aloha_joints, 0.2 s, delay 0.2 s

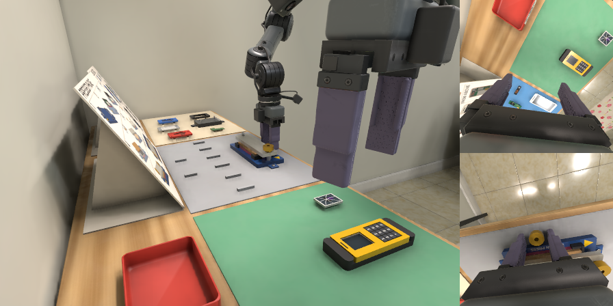R joints -15 28 -33 101 -41 -67 90, 217 -179 20, -1 0 -100, 21 98 0, 44. L joints 21 1 13 83 -5 -101 93, 549 327 216, 5 -3 -100, -98 -18 -4, 94. Torso joints 636. Base. Camera 776 464 311, -50 -79 -35, -83 55 -5
[0.362, 0.021, 0.223, 1.450, -0.088, -1.770, 1.616, 1.00, -0.261, 0.497, -0.568, 1.755, -0.710, -1.172, 1.578, 0.47, 0.636, 0.000, 0.000, 0.000]

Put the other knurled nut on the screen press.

[0.362, 0.021, 0.224, 1.450, -0.088, -1.770, 1.615, 1.00, -0.250, 0.502, -0.591, 1.736, -0.678, -1.155, 1.564, 0.47, 0.636, 0.000, 0.000, 0.000]
